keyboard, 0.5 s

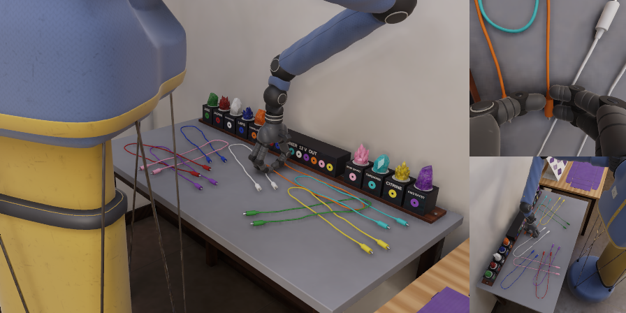R 141 720 1511, 0 100 0, -86 0 -52, 6, tips 0 -14 158, 15 11 160, -15 18 159. Base. Camera 723, 1 41 91, 100 -2 0

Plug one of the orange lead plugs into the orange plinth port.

> x6 thumb 0 16 -11 index 0 -13 -7 middle 0 -13 -7
